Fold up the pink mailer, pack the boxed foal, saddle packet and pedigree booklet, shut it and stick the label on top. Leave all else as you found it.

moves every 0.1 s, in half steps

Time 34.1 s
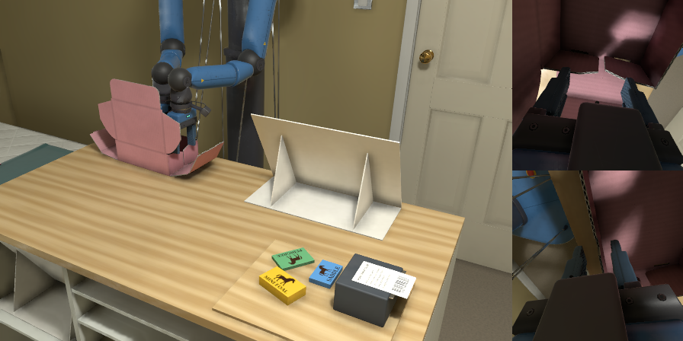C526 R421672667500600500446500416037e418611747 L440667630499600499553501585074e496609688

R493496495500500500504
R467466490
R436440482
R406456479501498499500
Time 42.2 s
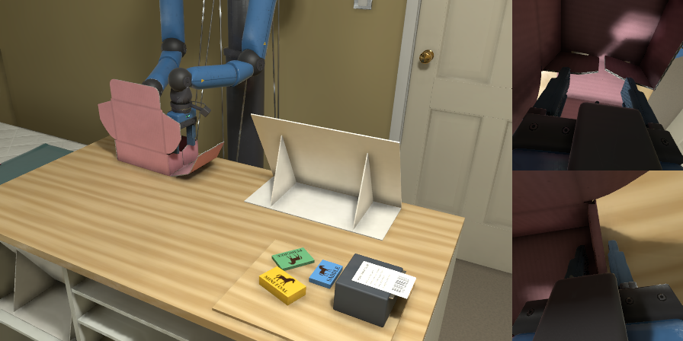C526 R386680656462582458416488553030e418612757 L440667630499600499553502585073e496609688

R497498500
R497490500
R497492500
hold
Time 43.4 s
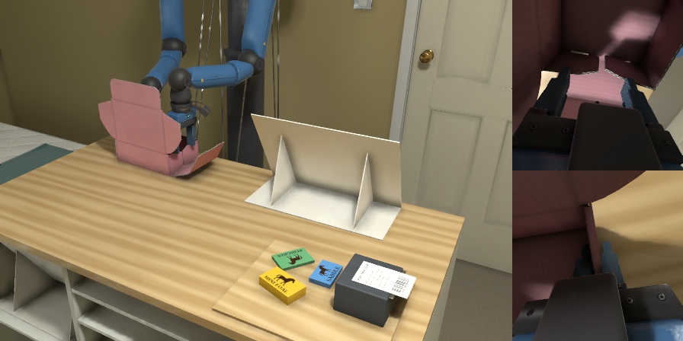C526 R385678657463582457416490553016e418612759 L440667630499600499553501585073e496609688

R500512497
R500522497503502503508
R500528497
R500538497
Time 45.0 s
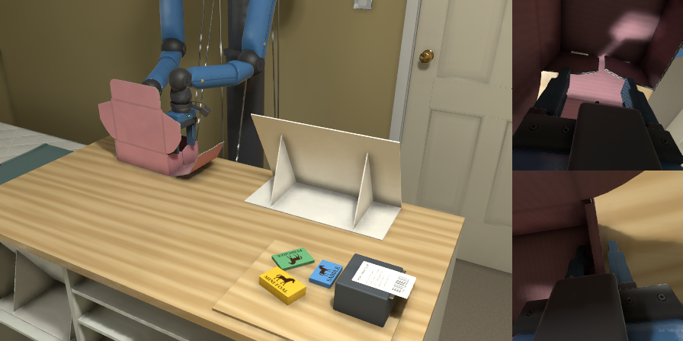C526 R385680657463583459416489553030e418612757 L440667630499600499553501585073e496610688

hold
hold
R500496497495500494503 L514486495506488498460
R503490497497502484500 L528458486510474499460
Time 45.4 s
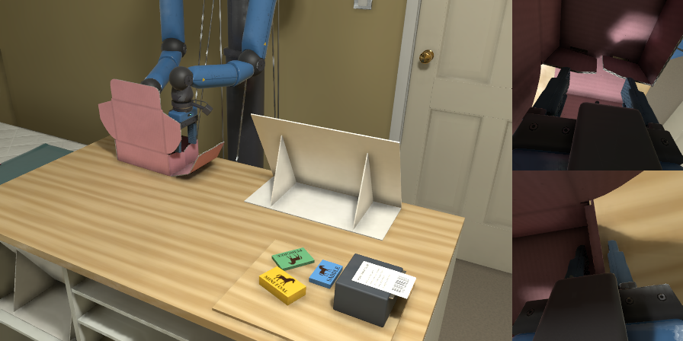C526 R385680657465584457416493554030e418612758 L442665630499600502547499588074e496610688

R509496510522504470500 L546458473518444502460
R517502522545502457500 L566476468527416506500
R515500516536500468497 L573488465531404507460
R505500506513500488495 L572492460531402507460
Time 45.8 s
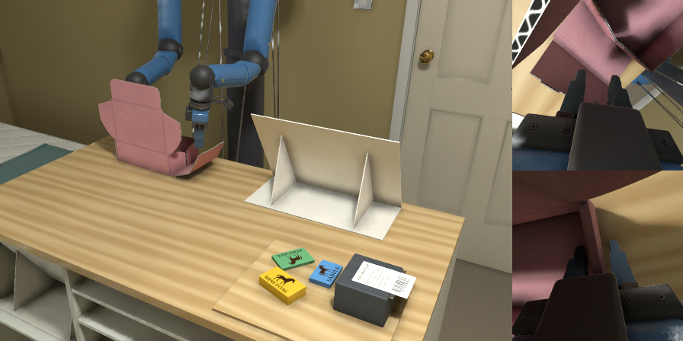C526 R388679659486596478416500554033e416611750 L456659622487598518486480597034e499609683

R501502501 L569492457529402506466
R501500501500500500467 L565494458529404506500
L553514466527414506500
L537534475522428504500
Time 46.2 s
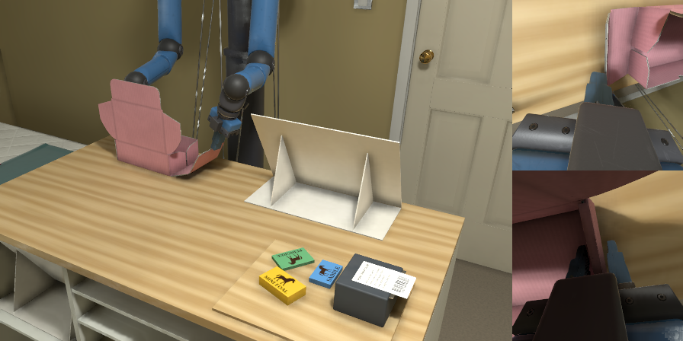C526 R388679660486597478416500554028e416611749 L469661613468592524430460559000e504608678

L518528487513458502500
L504510496503486500500
hold
hold
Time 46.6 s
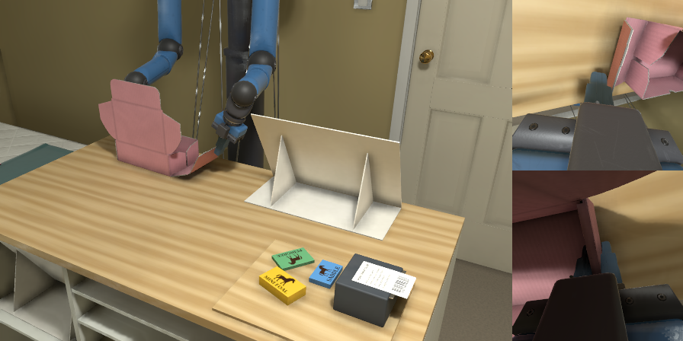C526 R388679660486597478416500554013e416611749 L470663612464591523423458548000e506608678

hold
hold
hold
hold
L478532509
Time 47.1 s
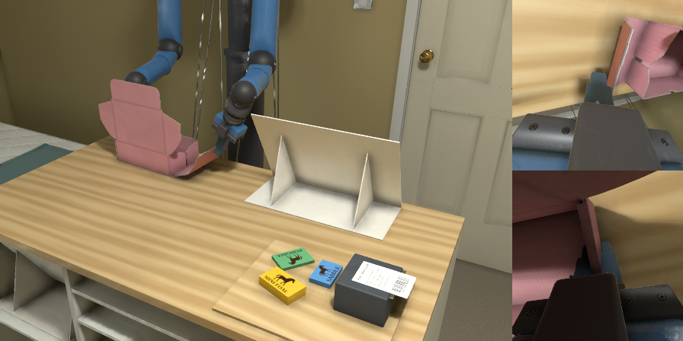C526 R388679660486597478416500554013e416611749 L470664612464591522424458549000e506608678

L458558519504502504516
L457544524518502527500
L460512525530500549538
L456484526531500550500
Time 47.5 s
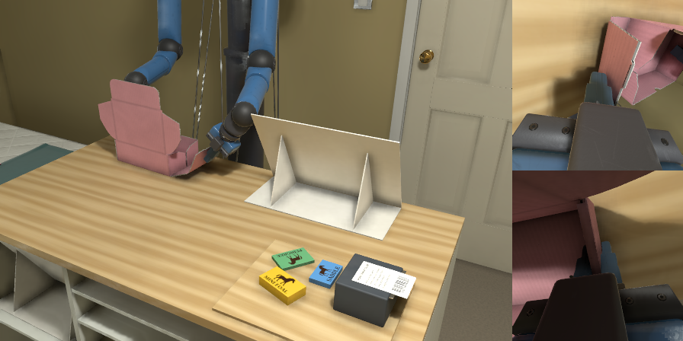C526 R388679660486597478416500554013e416611749 L460671618445575536437434541000e505607674

L446470532526500541540
L435478542518500529540
L429494547510500518540
L431502546501500504540
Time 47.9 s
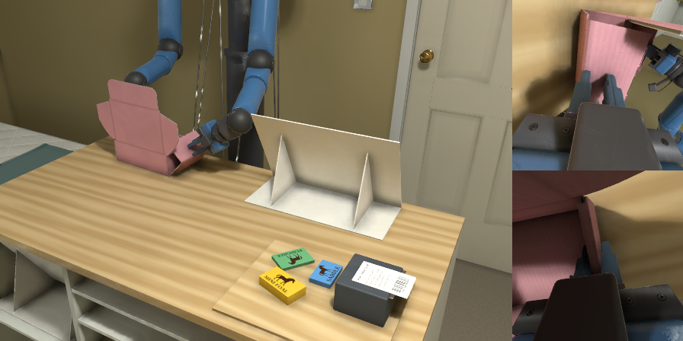C526 R387679660485597478416499555013e416611749 L447665625432559544451419533028e504606673

L433514548495500488540
L439530546485500468500
L451538538472500450505
L460550527456498448500
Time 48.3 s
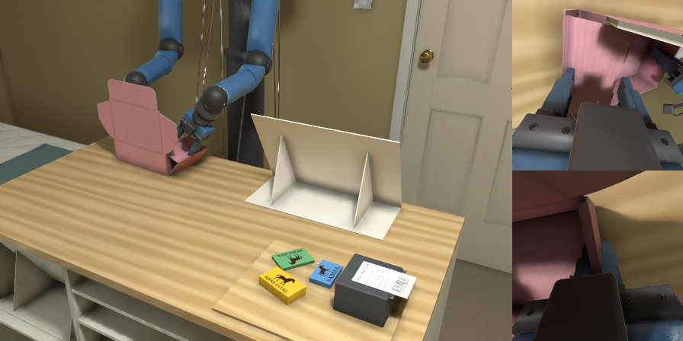C526 R387679661485597478417500555013e416611749 L440665630455585527429447547062e502609683

R496502496500500500500 L503498492516500524500
L499496496516500515500
L493506495493498493505
hold
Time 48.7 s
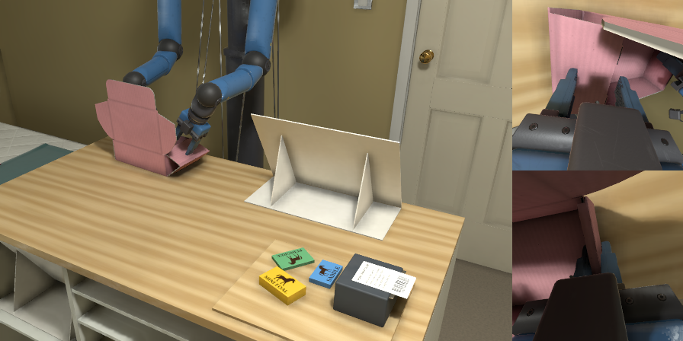C526 R386679660485597478417499555013e416612750 L439665629456585529429447546055e501610684

R503502503
hold
hold
hold
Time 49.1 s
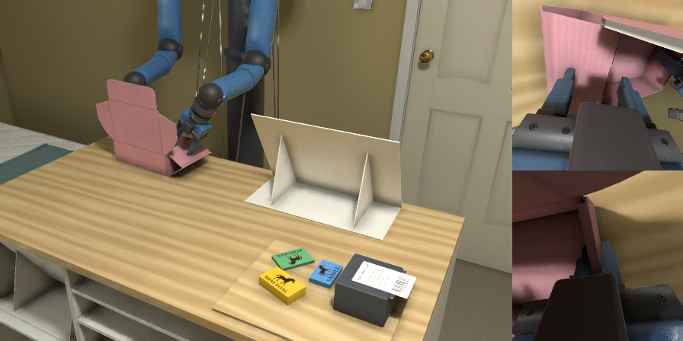C526 R387679661485597478417500555013e416611750 L439665630455584529429446546061e501609684

hold
hold
hold
L507482493500500500479
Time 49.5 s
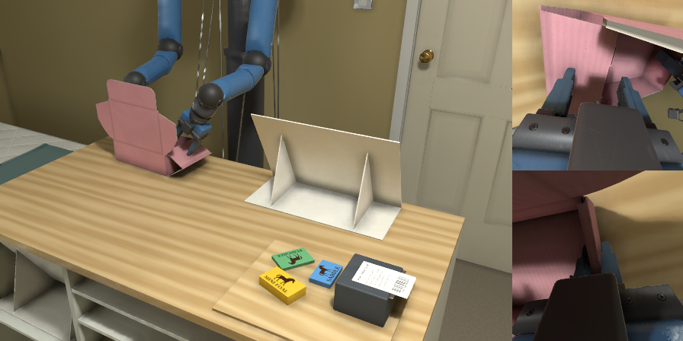C526 R387679661485597478417500555013e416611750 L440665629455584529429446546061e501609684

L521466487501500501460
L547470480504500507460
L567482476508500512460
L568500469
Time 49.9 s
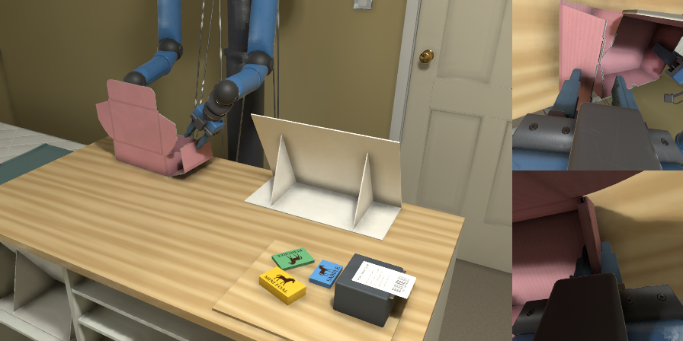C526 R387679661485596478417500555013e416611750 L451659624450580531433441544038e504609683

L563518463501500499460
L557544462496500493469
L551564468492500488500
L537576478491500484500
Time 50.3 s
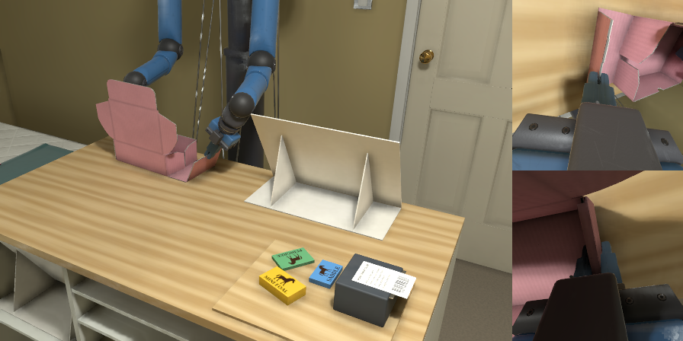C526 R387679661485597478417499555013e416611750 L463669616454584528430446546002e505608678

L519576488491500484500
L504566502
hold
hold
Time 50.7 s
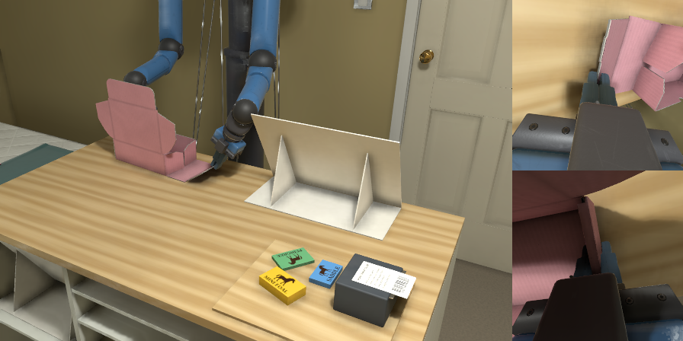C526 R386679662485597479417499556013e416611750 L468675613459588525427452548005e505607675

hold
hold
L454500527500502494500
L433472533498506489500
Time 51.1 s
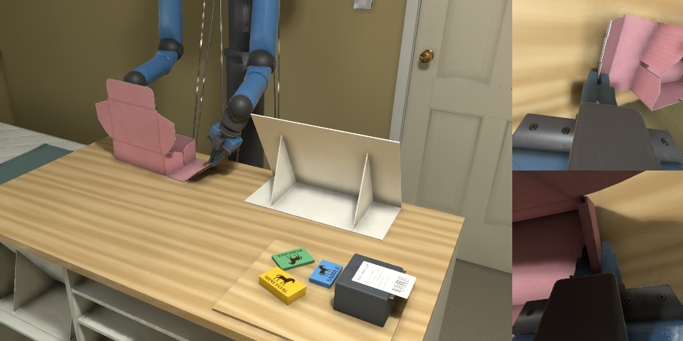C526 R386679662485597479417499556013e416611750 L464671615462590524426456550004e505608677

L440452529497504487500
L467440514495502488500
L492430500496502493500
L512442492498500494500
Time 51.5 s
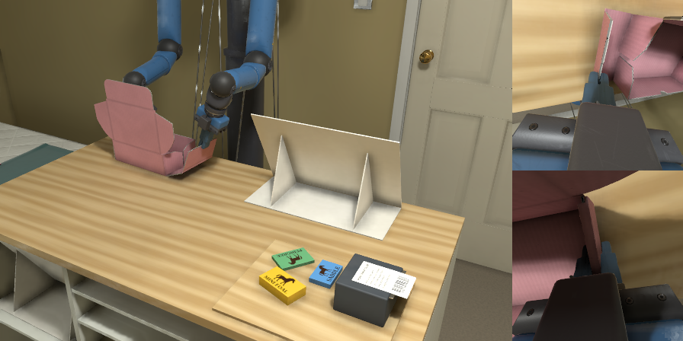C526 R387679660486596478417501556013e416611750 L458658617470593521423464552002e502609681

L529474482497500497500
L541502474
L531506481
hold
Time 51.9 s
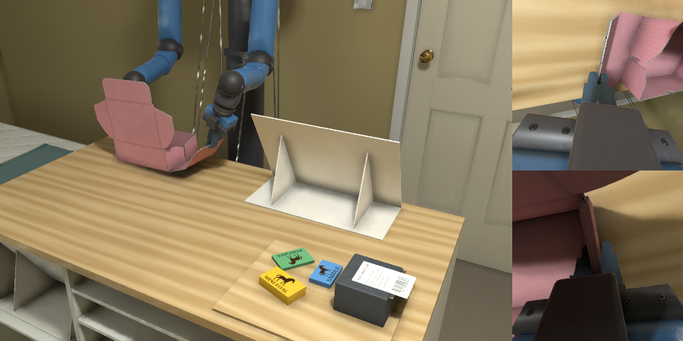C526 R388679660488596476417504555014e416611750 L465658614470593521423463552003e504608679

hold
L503496495
L503498495
L496508501
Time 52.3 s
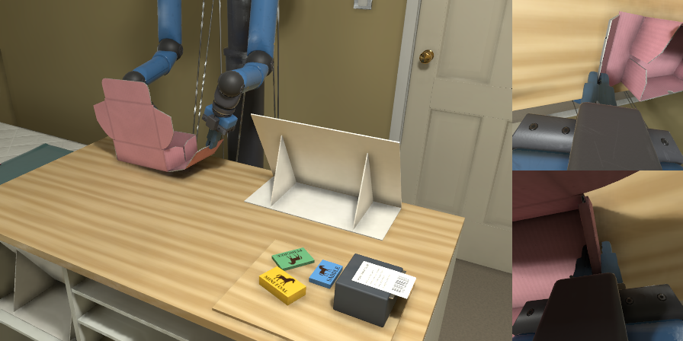C526 R387679660488596476417503556014e416611750 L464658614470593521423463552003e504608679

L488518505497500497523
L491514505
L497504500
hold
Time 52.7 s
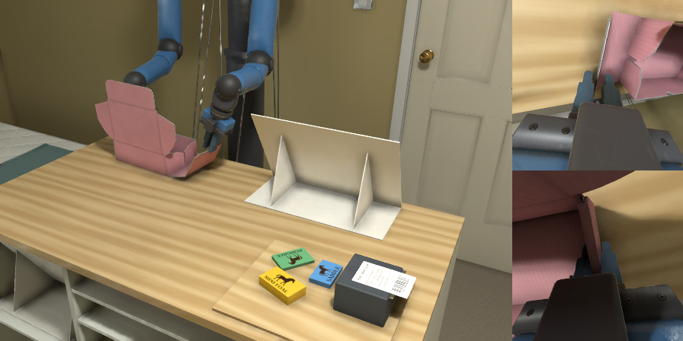C526 R387679660485597478417500555013e416611750 L463661615471593520423464552023e503608679

hold
hold
L500496500
L504474496
